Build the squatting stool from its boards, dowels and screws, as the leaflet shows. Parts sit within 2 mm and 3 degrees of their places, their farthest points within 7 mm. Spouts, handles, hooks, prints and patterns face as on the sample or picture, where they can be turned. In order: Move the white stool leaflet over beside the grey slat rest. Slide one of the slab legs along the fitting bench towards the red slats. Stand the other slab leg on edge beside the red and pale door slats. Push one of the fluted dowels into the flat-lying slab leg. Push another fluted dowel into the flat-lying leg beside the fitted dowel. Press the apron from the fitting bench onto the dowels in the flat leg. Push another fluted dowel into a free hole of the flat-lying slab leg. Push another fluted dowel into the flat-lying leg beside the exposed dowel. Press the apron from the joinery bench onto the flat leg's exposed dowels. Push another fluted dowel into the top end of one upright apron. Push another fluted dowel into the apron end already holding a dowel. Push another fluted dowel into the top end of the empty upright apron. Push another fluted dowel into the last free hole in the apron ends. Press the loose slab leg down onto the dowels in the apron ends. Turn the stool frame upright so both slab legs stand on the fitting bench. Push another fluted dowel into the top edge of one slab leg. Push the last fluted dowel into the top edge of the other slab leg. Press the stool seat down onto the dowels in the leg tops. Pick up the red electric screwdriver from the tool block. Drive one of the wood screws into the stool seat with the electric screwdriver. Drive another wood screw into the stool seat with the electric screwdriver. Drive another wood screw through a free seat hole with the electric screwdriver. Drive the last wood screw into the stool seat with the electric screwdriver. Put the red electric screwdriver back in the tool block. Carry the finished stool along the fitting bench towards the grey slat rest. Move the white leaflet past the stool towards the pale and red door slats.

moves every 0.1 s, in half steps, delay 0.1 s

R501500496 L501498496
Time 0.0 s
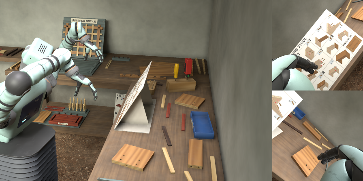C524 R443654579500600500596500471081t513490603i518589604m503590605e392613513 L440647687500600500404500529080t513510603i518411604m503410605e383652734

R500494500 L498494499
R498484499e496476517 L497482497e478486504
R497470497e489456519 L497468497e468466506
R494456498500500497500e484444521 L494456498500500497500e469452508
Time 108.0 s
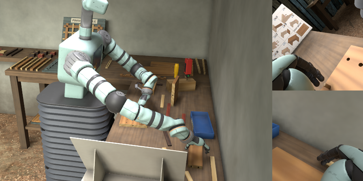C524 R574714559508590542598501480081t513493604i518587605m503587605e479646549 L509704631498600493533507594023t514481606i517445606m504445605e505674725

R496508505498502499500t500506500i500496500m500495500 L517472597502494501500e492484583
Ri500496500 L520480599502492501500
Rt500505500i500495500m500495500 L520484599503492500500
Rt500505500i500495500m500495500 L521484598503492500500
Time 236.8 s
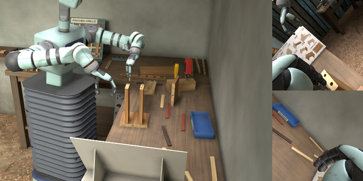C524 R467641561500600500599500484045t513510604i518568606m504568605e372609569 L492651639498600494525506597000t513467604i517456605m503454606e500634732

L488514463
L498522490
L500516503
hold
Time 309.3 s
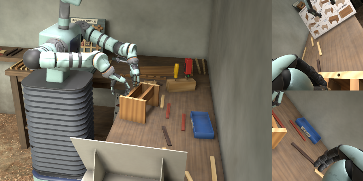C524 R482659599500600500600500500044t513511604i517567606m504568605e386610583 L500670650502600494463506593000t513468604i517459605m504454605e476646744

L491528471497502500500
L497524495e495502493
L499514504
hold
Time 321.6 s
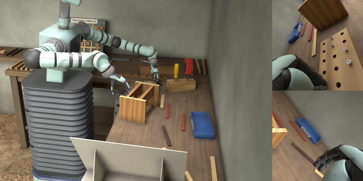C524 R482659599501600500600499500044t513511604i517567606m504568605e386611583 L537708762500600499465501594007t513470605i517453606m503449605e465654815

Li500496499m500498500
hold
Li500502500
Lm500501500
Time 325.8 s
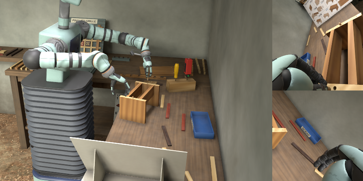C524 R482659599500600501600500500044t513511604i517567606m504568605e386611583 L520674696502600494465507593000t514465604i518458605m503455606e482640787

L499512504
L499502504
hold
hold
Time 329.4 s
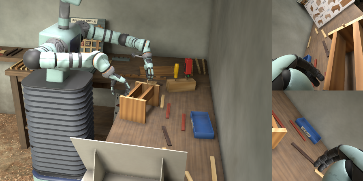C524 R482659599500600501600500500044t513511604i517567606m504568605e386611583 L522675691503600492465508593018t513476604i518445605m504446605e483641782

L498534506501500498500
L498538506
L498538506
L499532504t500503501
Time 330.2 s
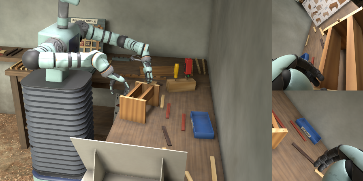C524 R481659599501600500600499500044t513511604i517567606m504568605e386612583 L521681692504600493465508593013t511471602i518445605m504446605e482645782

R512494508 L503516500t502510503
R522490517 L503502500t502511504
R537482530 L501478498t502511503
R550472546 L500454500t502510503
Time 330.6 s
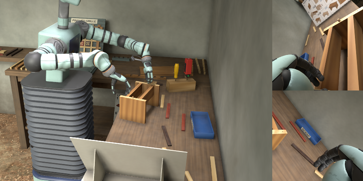C524 R483658601501600501600499500044t513511604i517567606m504568605e389615582 L522680691503600493465507593015t513473604i518445605m504446605e482644782

R552466556 L496446502t500501500
R548468555 L495460503t499495499
R535476542 L496478502
R523486525
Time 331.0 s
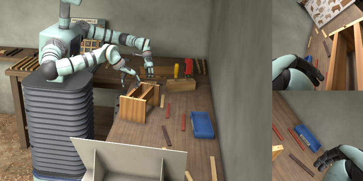C524 R495653611500600500600500500044t513511604i517567606m504568605e405624583 L522672691503600493465508593022t514480606i518445605m504446605e484639782

R511492512 Lt499498499
hold
hold
hold
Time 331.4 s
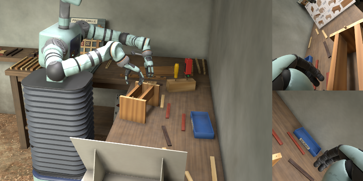C524 R499651614500600500600500500044t513511604i517567606m504568605e409625584 L522671691503600493465508593018t513476605i518445605m504446605e484639782

hold
hold
R500498503 L499498504
L499498504
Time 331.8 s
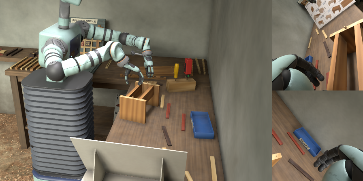C524 R499651614501600500600499500044t513511604i517567606m504568605e409625584 L522671691503600493465508593018t513476604i518445605m504446605e484639782

hold
hold
B501500503
B503501512
B506502525
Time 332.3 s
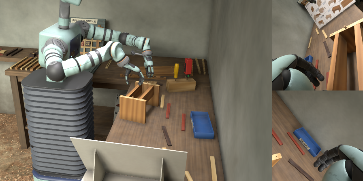C524 R499651615501600500600499501044t513511604i517567606m504568605e410625584 L522671691503600493465508593018t513476604i518445605m504446605e483639783

B509503537
B512504548
B514504558
B515505566
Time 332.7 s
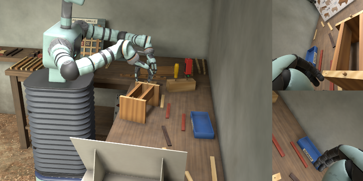C524 R514651628501600501599499512044t513511604i517567606m504568605e429625589 L528671707504600493455508589018t513476604i518445605m504446605e480639794

B516506570
B517506573
B518506574
B517506571
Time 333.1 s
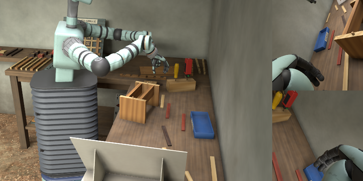C524 R537651660500600501595499533044t513511604i517567606m504568605e463625603 L535671740505600494437508577018t513476604i518445605m504446605e469639814

B516505566
B515505560
B512504551
B509503541
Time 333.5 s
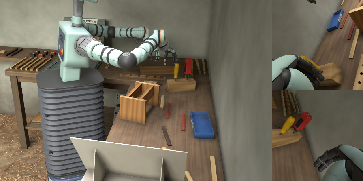C524 R554652695500600501586500551044t513511604i517567606m504568605e492625623 L535672772506600495422508563018t513476604i518445605m504446605e455639831

B507502529
B504501516
hold
hold
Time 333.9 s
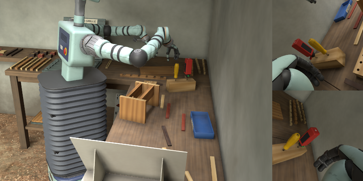C524 R558651712500600500581500559044t513511604i517567606m504568605e504625634 L532672787507600496417508555018t513476604i518445605m504446605e447639838

hold
hold
hold
hold
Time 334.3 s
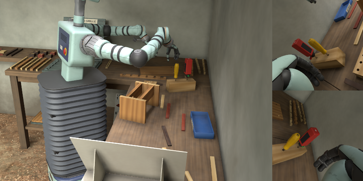C524 R558651711500600501581499559044t513511604i517567606m504568605e504625634 L532671787507600496417508555018t513476604i518445605m504446605e447639838

R499506502e503504503 L497506500e503512500
R497522500e504510501 L497522500e506528502
R497538500499500502500e506522500 L499540502499500502500e508544507
R500548503e507530498 L500550503e509552508
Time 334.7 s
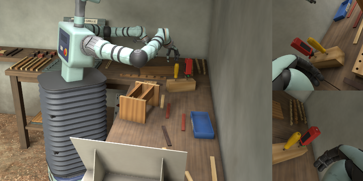C524 R558654711500600501581500559044t513511604i517567606m504568605e504626634 L532674787507600496417508555018t513476604i518445605m504446605e447642838

R500548503e507532498 L499550502e509552511
R497540500e505530497 L497538500e511548512
R494534500e506530500 L497534500e511546512
R496534499e506530500 L496534499e511544512
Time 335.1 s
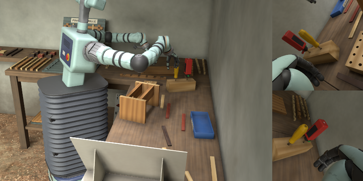C524 R559666711499600500581501559044t513511604i517567606m504568605e505632633 L532686787506600496417507555018t513476604i518445605m504446605e449653841

R497532500e506530500 L496534502e511544512
R497530500e506528500 L497532500e512542513
R497528500e504526498 L497528500e514538515
R494518500501500498500e503522500 L496518502e515534516
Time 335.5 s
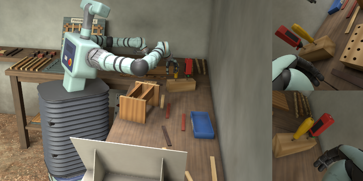C524 R559674711499600500581500559044t513511604i517567606m504568605e505638632 L532695787506600496417508555018t513476604i518445605m504446605e451663844

R493500499 L496500499501500498500e511516509
L496492499e503500503
hold
hold
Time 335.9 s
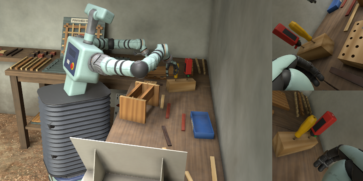C524 R559676711500600501581499559044t513511604i517567606m504568605e505639631 L532696787507600496417508555018t513476604i518445605m504446605e453666847

hold
R498498511500502500500t500499500i500502500m500501500 L499502513499496502500t500502500i500498500m500498500
R495494527502506501500t500495500i500506500m500505500 L499502528497492503500t500508500i500492500m500492500
R489488549502512504500 L502504552496484507500t500513500i500487500m500487500
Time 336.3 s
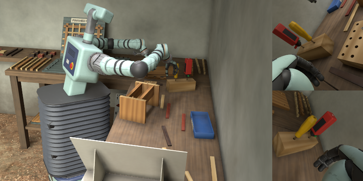C524 R558676712500600501581499559045t513511604i517568606m504568605e505640632 L532697788507600496416508554019t512476604i518445605m504445605e453666847

R486484570503518505500 L505506573495474512500t500516500i500484500m500484500
R483480586505522507500 L507508586493470515500
R481478595506524508500 L508508592493468515500
R481480598506524508500 L507508596494468516500
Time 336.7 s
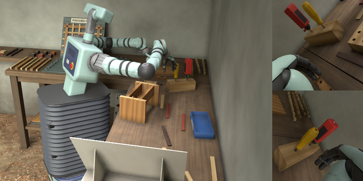C524 R556674726496600504588502548054t513506604i517573606m504572605e517646643 L533698802499600492408502538050t512491605i518429605m504429605e449665851

R480484596506524508500 L507508596494468516500
R480492596506524508500 L508506594493468515500
R481500595506524508500 L506506593494468513500
R481510595506524508500 L506508593495466514500
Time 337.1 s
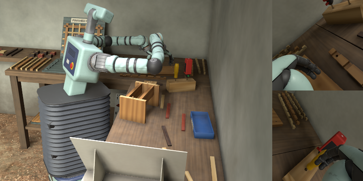C524 R552671748490599509595506531054t513506604i517573606m504573605e528646665 L535701824490598485401492515054t512494605i518427605m504427605e446663853

R481518595505524507500 L506508593494466516500
R482528591506524505500 L506508593494468516500
R483538586508524507500e502524592 L506508593495468514500
R484546582506522508500 L507508586497470513500
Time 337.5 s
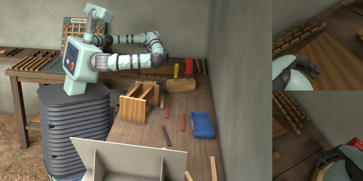C524 R548675770487598514599511513054t513506604i517573606m504573605e531645687 L537703845483595476403480490054t512494605i518427605m504427605e448661852

R484552579508520507500 L507506578497474513500
R484556576506520505500 L504504554498480509500
R485558572505520507500 L499502528500488506500
R484558573508520507500 L496498510
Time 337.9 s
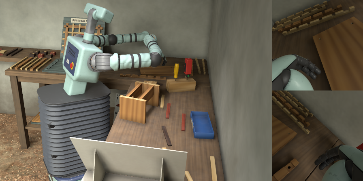C524 R545687789485597520599516497054t513506604i517573606m504573605e529650706 L539705862480592468409470472054t512494605i518427605m504427605e456658846

R484558573508520507500 L496496499
R486556568506518505500
R488548559505516504500 L495496496500500500500
R491534540505512504500
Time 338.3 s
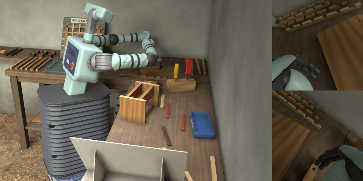C524 R541700806483595525596522483054t513506604i517573606m504573605e522656723 L539705864479592468410469470054t512494605i518427605m504427605e458657844

R494520522 L495496493
R498508506503502500500
hold
R500498497
